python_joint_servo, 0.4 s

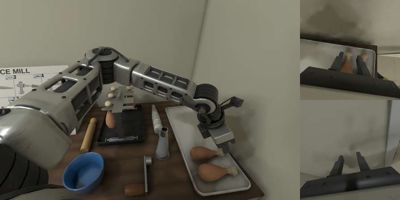R joints 28 144 59 116 -59 105 93, 198 -230 512, 78 -46 -43, -59 -77 -25, 40. L joints 100 31 -106 108 -100 51 31, 470 14 71, 32 -39 -87, -78 -63 0, 40. Torso joints 337. Base. Head 36 32. Camera 112 53 412, 69 50 -53, 59 -81 0
right.servo_j([0.496, 2.511, 1.037, 2.030, -1.029, 1.839, 1.629])
right.gripper.move(0.040)
left.servo_j([1.750, 0.549, -1.844, 1.884, -1.743, 0.889, 0.535])
left.gripper.move(0.040)
torso.move(0.337)
base.move(0.000, 0.000, 0.000)
head.move(0.629, 0.559)

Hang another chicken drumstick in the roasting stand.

left.servo_j([1.662, 0.505, -1.875, 1.818, -1.821, 0.830, 0.525])
